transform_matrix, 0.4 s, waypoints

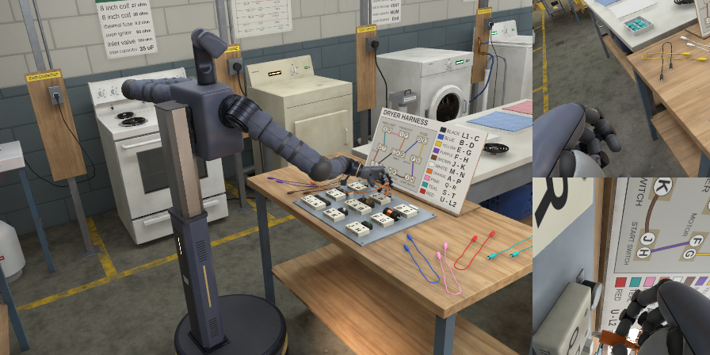R 587 -441 55, -6 -89 -46, 99 -10 6, 1, tips 17 34 107, 21 55 109, 6 45 63, -10 44 56, -22 42 51. L 320 432 271, -6 -33 -94, -99 17 0, 13, tips 17 -27 106, 18 -67 108, 6 -44 74, -10 -40 66, -21 -39 60. Base. Camera -756 -1612 865, 50 78 -38, 82 -57 -8
right matrix: 0.103 0.993 -0.061 0.587 0.452 -0.101 -0.886 -0.441 -0.886 0.064 -0.459 0.055; gripper: 0.001; thumb: 0.017 0.034 0.107; index: 0.021 0.055 0.109; middle: 0.006 0.045 0.063; ring: -0.010 0.044 0.056; little: -0.022 0.042 0.051
left matrix: -0.158 -0.986 -0.058 0.320 -0.928 0.169 -0.333 0.432 0.338 0.001 -0.941 0.271; gripper: 0.013; thumb: 0.017 -0.027 0.106; index: 0.018 -0.067 0.108; middle: 0.006 -0.044 0.074; ring: -0.010 -0.040 0.066; little: -0.021 -0.039 0.060
base: 0.000 0.000 0.000

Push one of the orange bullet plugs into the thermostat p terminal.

right matrix: 0.096 0.994 -0.059 0.586 0.454 -0.096 -0.886 -0.440 -0.886 0.058 -0.460 0.050; gripper: 0.000; thumb: 0.019 0.047 0.100; index: 0.021 0.043 0.101; ring: -0.011 0.043 0.056; little: -0.021 0.042 0.051
left thumb: 0.017 -0.027 0.105; ring: -0.010 -0.040 0.065; little: -0.021 -0.039 0.059
